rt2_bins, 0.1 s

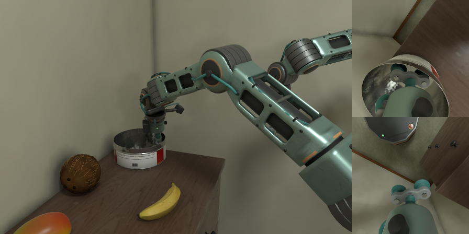R 453 75 930, 0 0 -100, 0 100 0, 40. L 705 369 852, 20 -15 -97, -92 33 -24, 40. Camera -158 715 1270, 85 -41 -33, -43 -90 0

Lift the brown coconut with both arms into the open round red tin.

0 128 128 128 128 128 128 0 124 119 128 128 128 128 0
